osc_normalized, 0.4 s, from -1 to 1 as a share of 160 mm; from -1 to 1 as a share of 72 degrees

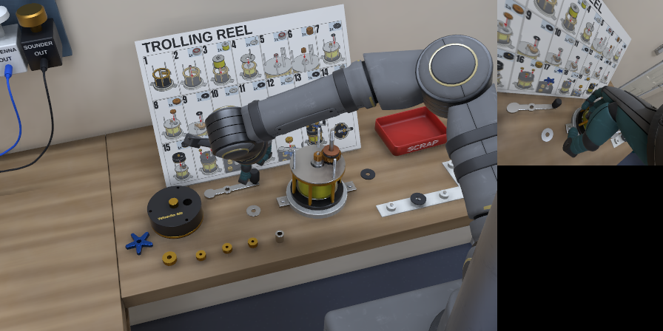R 485 213 933, 6 7 -100, 72 -69 0, 25, tips 13 13 91, 13 65 91, 5 36 62. Base. Camera -220 350 1658, 70 -13 -70, -23 -97 -6

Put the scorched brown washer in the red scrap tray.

[0.010, -0.273, 0.358, 0.000, 0.000, 0.000, 0.39, 0.000, 0.000, 0.000, 0.000, 0.000, 0.000, 0.000, 0.000, 0.000, 0.000, 0.000, 0.000]
